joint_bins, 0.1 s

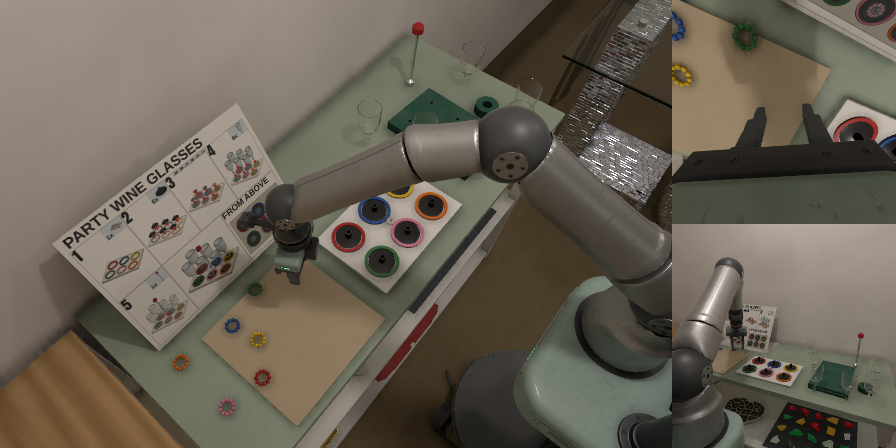R joints -15 50 17 79 -17 54 9, 592 272 65, -1 0 -100, 47 -88 0, 46. Torso joints 509. Camera 232 568 976, 35 -40 -85, -76 -65 -1

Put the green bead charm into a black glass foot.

122 141 128 104 127 139 124 106 128
